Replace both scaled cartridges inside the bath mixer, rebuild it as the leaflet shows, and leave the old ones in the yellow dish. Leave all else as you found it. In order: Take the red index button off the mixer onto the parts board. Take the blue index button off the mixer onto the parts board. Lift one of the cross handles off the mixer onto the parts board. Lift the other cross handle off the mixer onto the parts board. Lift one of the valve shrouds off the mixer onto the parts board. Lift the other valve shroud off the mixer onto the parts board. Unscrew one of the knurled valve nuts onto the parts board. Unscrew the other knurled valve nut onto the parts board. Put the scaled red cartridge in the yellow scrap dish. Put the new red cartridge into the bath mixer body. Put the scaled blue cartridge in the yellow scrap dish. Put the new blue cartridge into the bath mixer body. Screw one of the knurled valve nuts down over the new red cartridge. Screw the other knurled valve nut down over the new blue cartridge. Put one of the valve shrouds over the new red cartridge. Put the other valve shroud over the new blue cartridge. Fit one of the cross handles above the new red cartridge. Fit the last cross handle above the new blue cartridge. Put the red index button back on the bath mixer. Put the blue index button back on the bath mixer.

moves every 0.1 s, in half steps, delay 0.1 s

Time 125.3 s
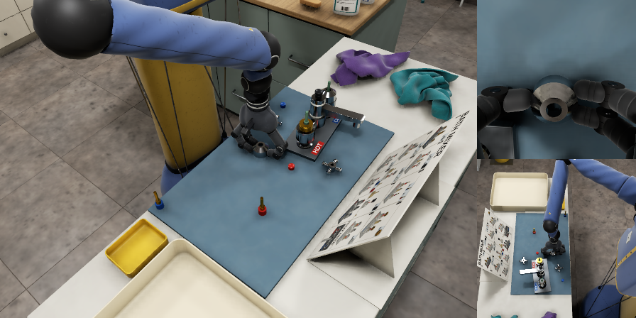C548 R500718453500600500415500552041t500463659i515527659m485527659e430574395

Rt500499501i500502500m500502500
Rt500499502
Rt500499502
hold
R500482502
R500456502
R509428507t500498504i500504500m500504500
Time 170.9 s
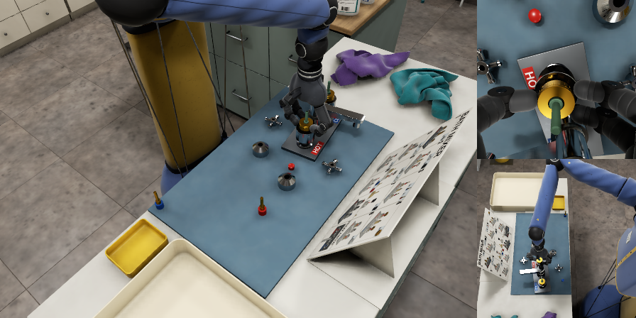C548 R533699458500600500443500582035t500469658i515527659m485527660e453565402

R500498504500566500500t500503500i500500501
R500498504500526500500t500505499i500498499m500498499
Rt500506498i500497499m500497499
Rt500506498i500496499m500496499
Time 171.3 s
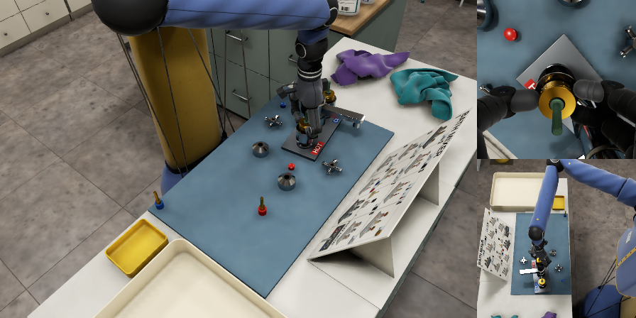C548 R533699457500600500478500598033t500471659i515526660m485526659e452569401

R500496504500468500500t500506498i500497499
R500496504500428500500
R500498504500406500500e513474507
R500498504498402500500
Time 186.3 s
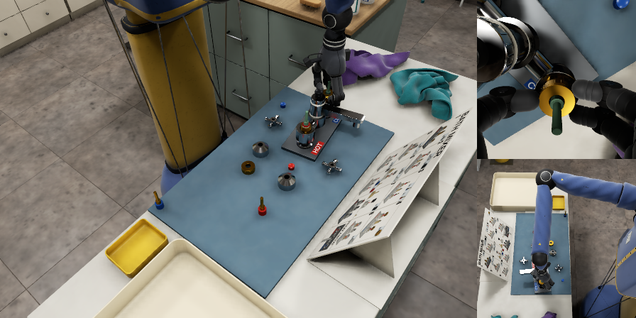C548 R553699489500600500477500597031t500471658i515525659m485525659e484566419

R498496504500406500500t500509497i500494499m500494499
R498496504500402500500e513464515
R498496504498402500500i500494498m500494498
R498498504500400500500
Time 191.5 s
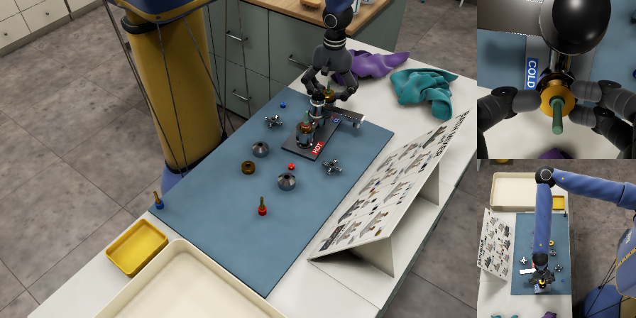C548 R553699489500600500407500538029t500473658i515524659m485524659e488557423

R500498504500406500500
R498498504500442498500
R498498504500480498500
hold
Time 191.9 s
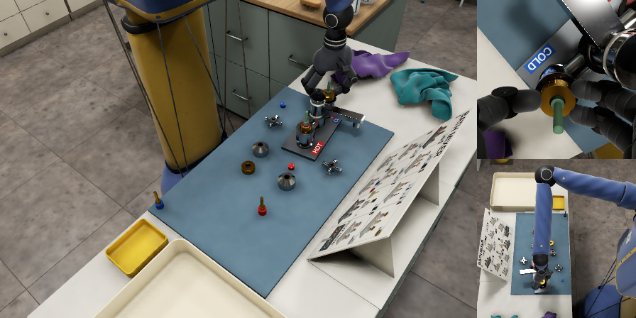C548 R553699490500600500403500476029t500473658i515524660m485524660e490550426

hold
Rt500505498i500496498m500496498
R498500504500510500500t500502499i500499499m500499499
R498500504500544500500t500499500i500501500m500501500e493516491
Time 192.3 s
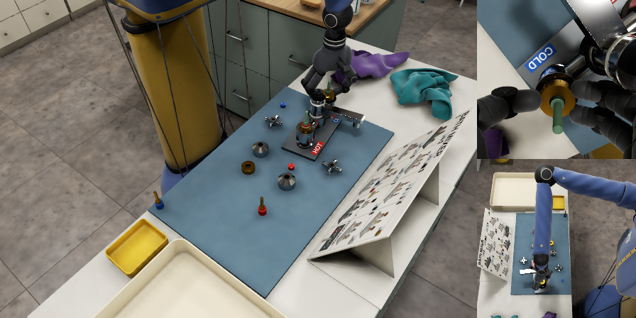C548 R553699490500600500403500475029t500473658i515524659m485524660e490550426

R498498504500580500500t500498500i500502500m500502500
R498498504500598500500t500497500i500503500m500503500
R500500502500602500500e484542481
R500500502500600500500
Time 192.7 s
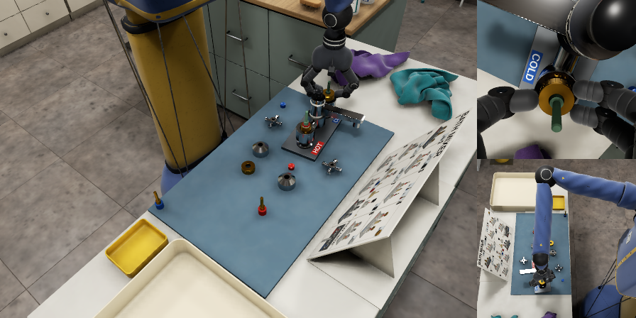C548 R553699490500600501406500533035t500469658i515526659m485527660e488555423

R500498502498598500500
R500498502498596500500e491536491
R500498502500596500500
R500500504500576500500t500503500i500496500m500496500
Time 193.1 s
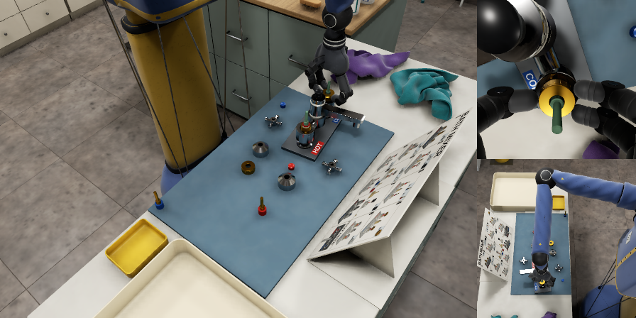C548 R553699490500600500461500592036t500469658i515527659m485528660e485565420

R500498502500538500500
Ri500496501m500496501
Rt500503500i500501500m500501500
R500498504498480500500t500505499i500499499m500500499e507490505
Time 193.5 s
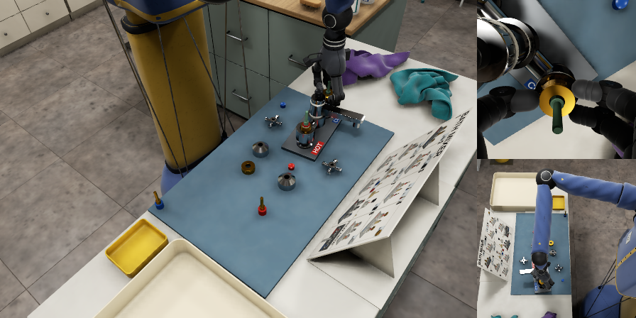C548 R553699490500600501477500597031t500471659i515525660m485525660e484567419

R500498504498442500500t500506498i500498498m500499498
R500498504500412500500t500503498i500499499m500500499e511470511
R500498504500402500500t500503499m500499500
R499498506500402500500t500503499i500498500
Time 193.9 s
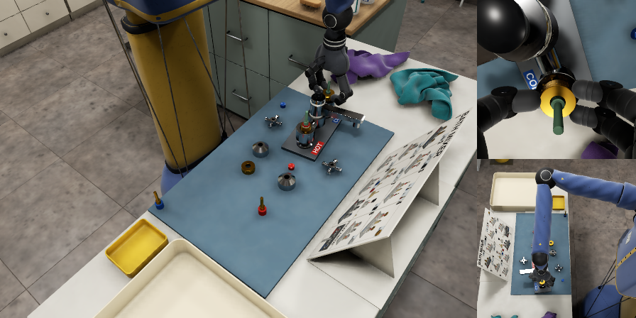C548 R553699489500600500436500577030t500473658i515525659m485526659e486563421

R498496504500404500500t500504498i500497499e513466515
R498498504500404500500t500505498m500498499
R500498504500402500500
R498498504500402500500i500497499m500497499e511466515
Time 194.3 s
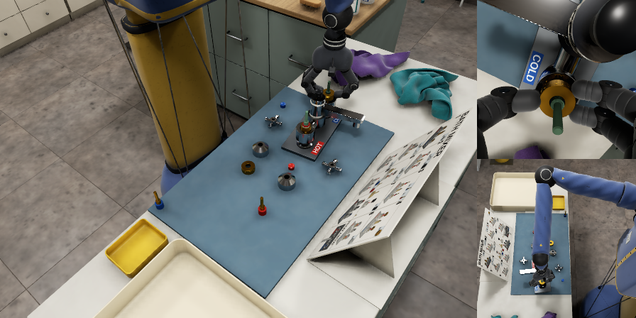C548 R553699490500600500401500514030t500472658i515525659m485525659e488555424

R498498504500434500500t500502500i500499500m500499500
Rt500499500i500501500m500501500
R498498502500530500500t500498500i500502500m500502500
R498498502500574500500t500498500i500502500m500503500
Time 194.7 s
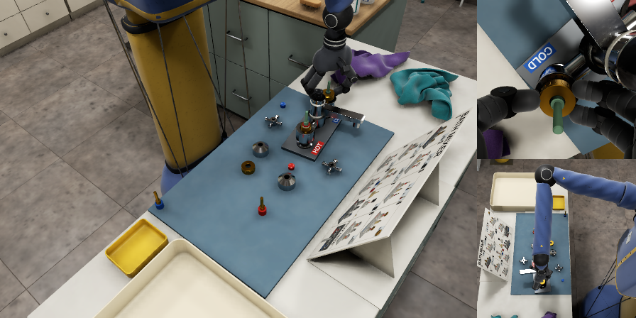C548 R553699490500600500402500478031t500471658i515525659m485525659e490550426

R500498502500594500500m500502500e486536483
R500498502500598500500
R500500504500596500500
R500500502498596500500
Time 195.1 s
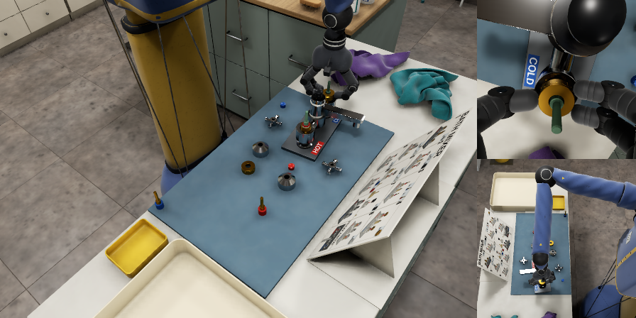C548 R553699490500600501411499546035t500470659i515527659m485527659e487557423

R500498502498596500500e489532487
R500498504500596500500
R500498504500586500500t500506500i500496501m500496501
R498500504498550500500t500503500
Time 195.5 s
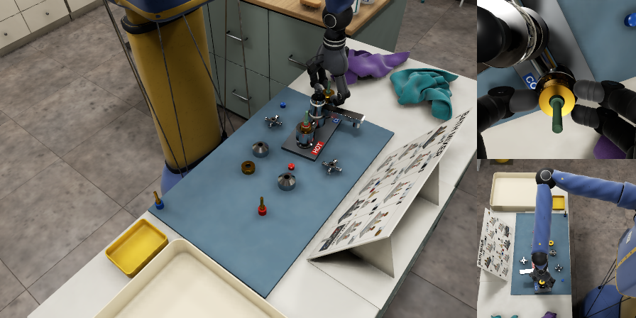C548 R553699490500600501464499593035t500470659i515527659m485527659e485564420

Rt500501500i500500501m500500501
R500498504t500502498i500500499m500501499
R500498504500490500500t500505497i500499498m500499498
R500498504500454500500t500507497i500497498m500497498e502482502
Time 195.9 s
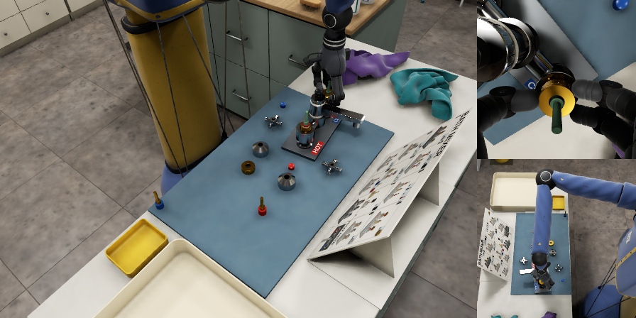C548 R553699490500600500476500597032t500471659i515525660m485526660e484567419

R500498504500418500500t500506498
R500496504500404500500t500506498i500497499m500497499
R500496504500404500500e509464509
R498496504500402500500
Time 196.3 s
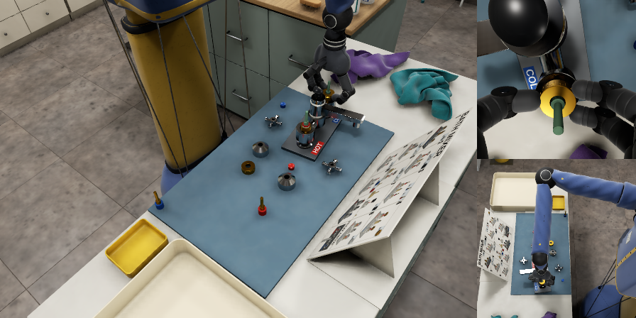C548 R553699489500600500426500568030t500473658i515525659m485525659e486562421

R498496504500402500500
R498498504500404500500e514464517
R498496504498402500500
R498496504500422500500t500503499i500498500m500499500
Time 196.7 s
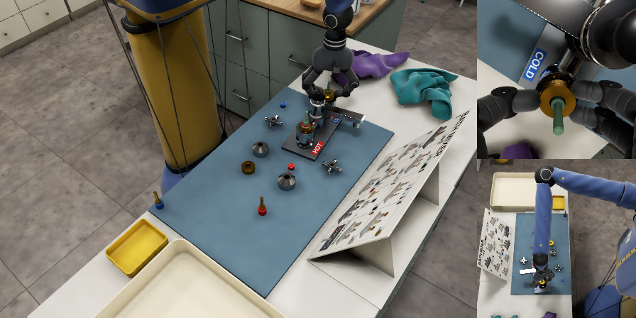C548 R553699490500600500400500501030t500473658i515525659m485525659e489554424

R498496502500462500500t500501500i500501500m500501500
R498498502500514498500t500498500i500501500m500502500
R498498502500564498500i500502500m500502500
R498498500500590500500e486536483
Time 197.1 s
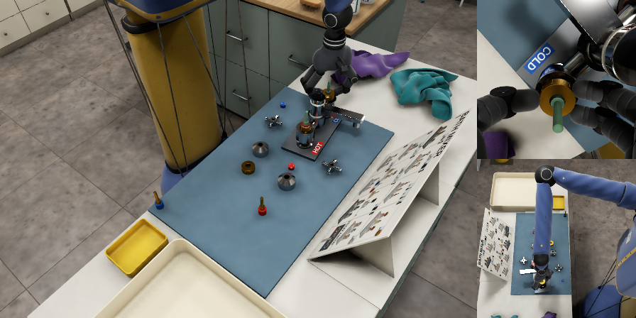C548 R553699490500600500401500488033t500471659i515526660m485526659e490550426

R500498502500598500500
R502500504500596500500
R500500504500596500500e489540487
R500498502500596500500
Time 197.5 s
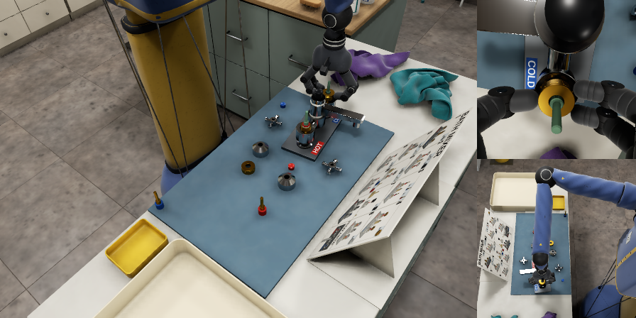C548 R553699490500600501418500557035t500470659i515527660m485527659e487559422

R500498502500596500500
R500500504498594500500t500502500i500498500m500499501e493534493
R500500504498562500500t500503500i500499500m500500501
R500498504500524500500t500505499i500498500m500499500
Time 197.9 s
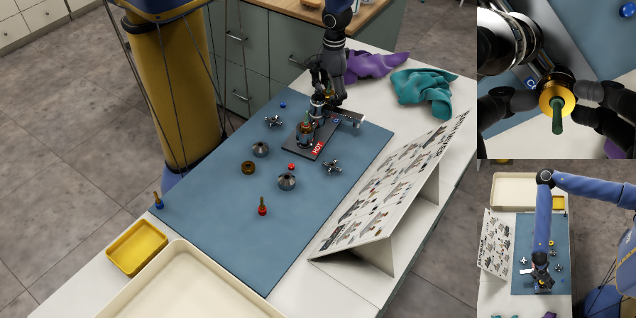C548 R553699490500600500473500596034t500470659i515526660m485527660e485566419

Rt500506498i500497499m500497499
R498498504500496500500
R498498504500464500500t500505498
R498498504500426500500t500505498i500497499
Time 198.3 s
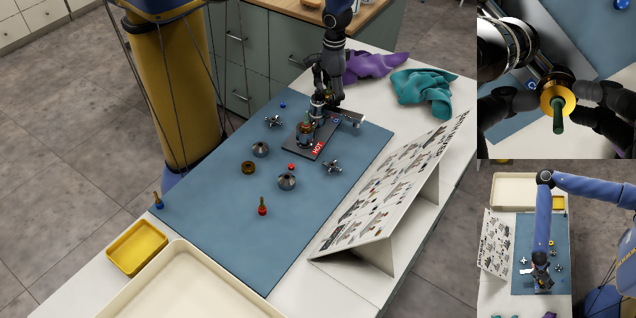C548 R553699489500600500468500595030t500473658i515525660m485525659e484566419

R499496506498406500500t500506498i500496499m500498499e515466515
R499496506498402500500
R498498504500400500500
R498496504500400500500e513464515
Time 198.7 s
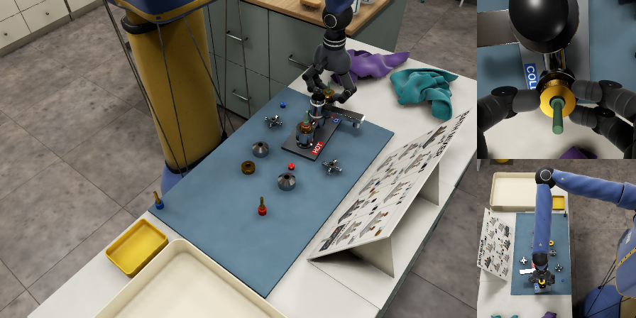C548 R553699490500600500419500558030t500473659i515525660m485525659e487560421

R498498504500402500500
R498498504500400500500
R498498502500412500500t500504499i500498499e511468515
R498498502500448500500t500501500i500499500m500499500
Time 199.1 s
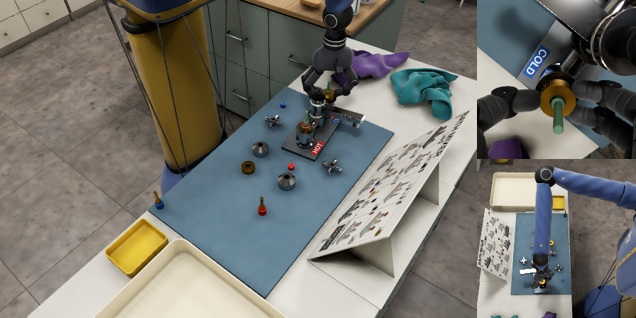C548 R553699490500600500401500489029t500473659i515525660m485525659e489553425

R498498502500496500500t500499500i500501500m500501500
R498498502500548500500t500497500i500502500m500503500
R498498502500582500500
R500498502498596500500i500502500m500502500e489538485
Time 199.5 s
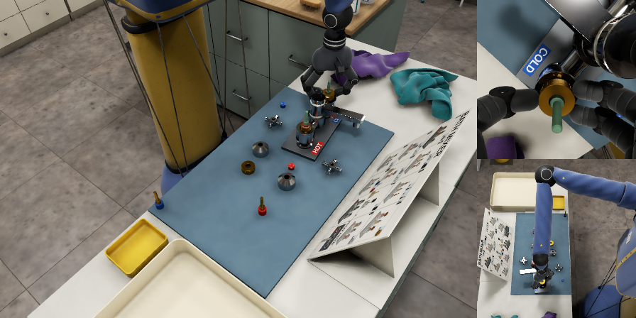C548 R553699490500600501400500500034t500470659i515526660m485526659e489552425

R500500502498598500500
R502498504500596500500
R500498502500594500500e484534483
R498498502498594500500
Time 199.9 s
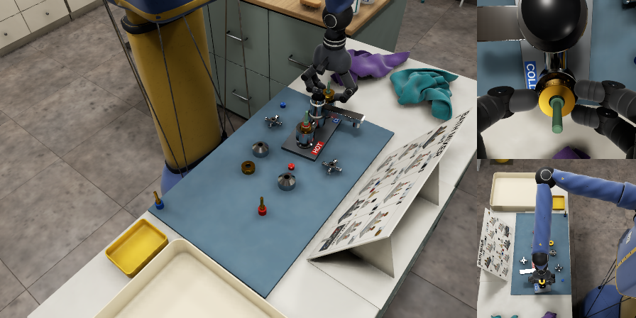C548 R553699490500600501426499567036t500469659i515528660m485527659e486560421

R500498504498596500500
R500500504500574500500t500506500i500495500m500496501
R500498504500534500500t500502500e496510496
Rm500496501
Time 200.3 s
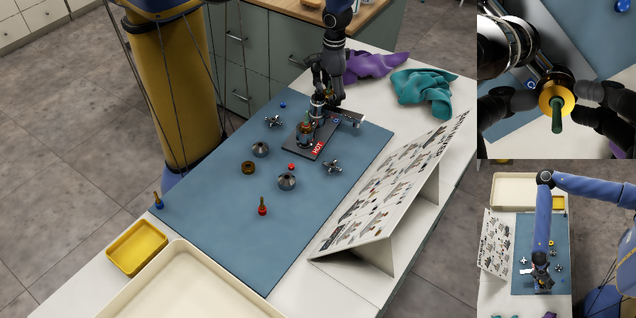C548 R553699490500600500477500597032t500471659i515526660m485526660e484567419

Rt500502498i500500499m500501499
Rt500505498i500499499m500500499
Rt500507497i500498498m500499498
Rm500498499
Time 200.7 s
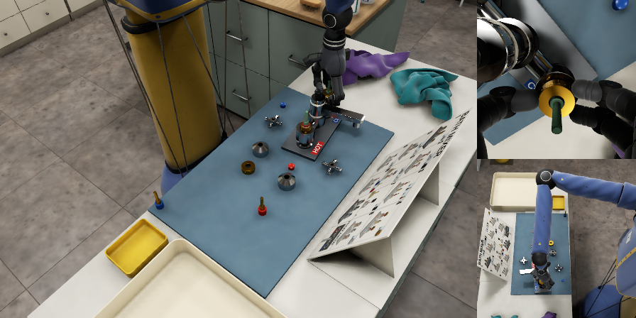C548 R553699490500600500477500597031t500471659i515525660m485525660e484567419

Rt500507498i500496499m500496499
hold
R500498504500476500500
R500498504500436500500
R500498504500410500500e511470511
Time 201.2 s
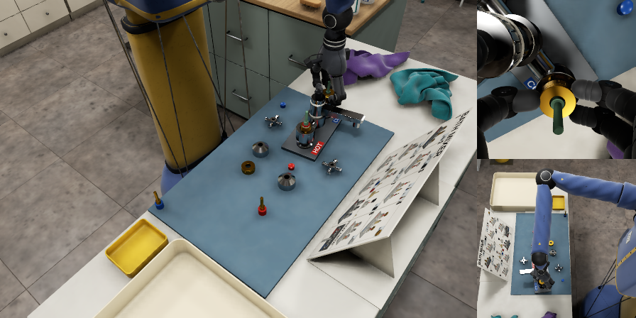C548 R553699489500600500464500593030t500473659i515525660m485525660e484566419

R500498504500404500500
R498498504500404500500
R498496504500404500500e513466515
R498498504500404498500
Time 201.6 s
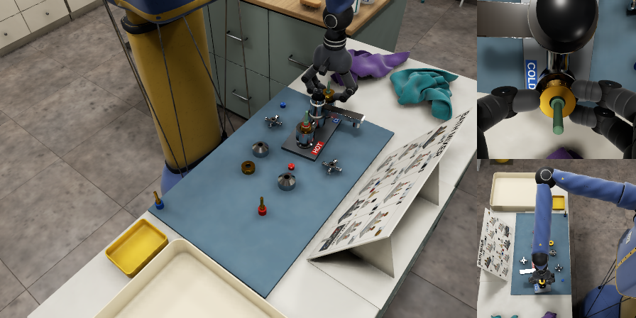C548 R553699490499600500412499547030t500473659i515524660m485525660e487559422

R500498504500402498500
R498496504500406500500t500505498i500497499m500498499e514466517
R498498502500438500500t500502499i500499499m500499499
R500498502500482500500t500499500i500501500m500501500
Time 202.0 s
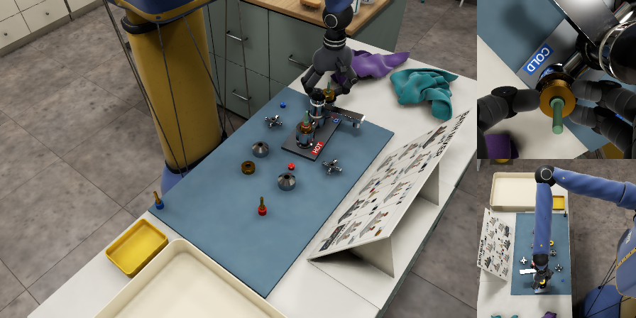C548 R553699490500600500402500479030t500472659i515525660m485525660e490551425

R498498502500536500500t500498500i500502500m500502500
R498498502500578500500t500498500i500503500m500503500
R500498502498594500500e486540481
R500498502498596500500e489534485
